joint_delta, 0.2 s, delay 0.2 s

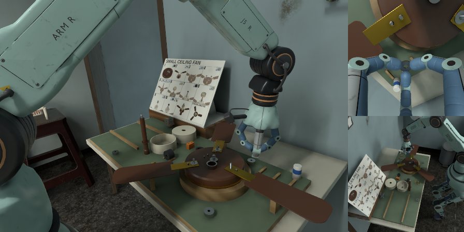R joints 28 34 91 14 49 -55, 468 -224 874, 2 11 -99, 95 30 6, 16, tips 0 -16 133, 13 8 133, -14 7 133. Torso joints 239. Base. Camera -77 -395 1198, 72 60 -35, 62 -78 -8

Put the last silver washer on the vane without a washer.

R449424664416392600485t500503498i496498497m504497497 B500500500
